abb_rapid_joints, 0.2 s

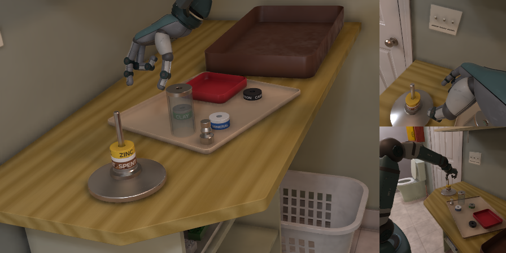R joints -10 18 96 21 42, 678 146 185, 17 44 -88, 93 -38 -1, 40, tips 15 9 124, 16 84 125, 6 44 74. Torso joints 530. Base. Camera 374 1159 565, 20 -89 -42, -98 -17 -10
MoveAbsJ [-10.2,18.2,96.1,20.8,41.9], vmax, fine, tool0;
g_MoveTo 39.5;
Set_thumb [15.2,9.4,124.2];
Set_index [15.6,84.0,125.3];
Set_middle [6.3,43.7,73.9];
Set_torso [529.8];
Set_base [0.0,0.0,0.0];

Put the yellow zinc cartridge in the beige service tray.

MoveAbsJ [-13.4,23.5,88.4,22.6,42.3], vmax, fine, tool0;
g_MoveTo 39.7;
Set_thumb [15.2,8.7,124.2];
Set_index [15.6,84.2,125.3];
Set_middle [6.3,43.7,74.0];
